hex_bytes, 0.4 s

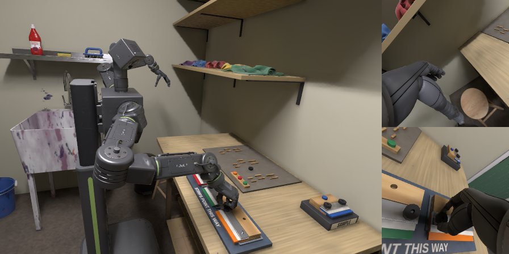R 163 503 618, 0 100 0, 99 0 -11, 11, tips 8 22 105, 15 54 106, 6 37 59, -9 35 52, -18 34 47. L -198 187 1509, 0 100 0, -92 0 -40, 81, tips 13 10 103, 18 -89 104, 3 -90 105, -11 -90 102, -24 -88 86. Base. Camera 559, 2 31 95, 100 -6 0

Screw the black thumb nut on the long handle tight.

800800800800800800CCB7D87028417CC901840800800800800800800800800800800800800800800800000800800800800800800800800800800800800800800800800800800
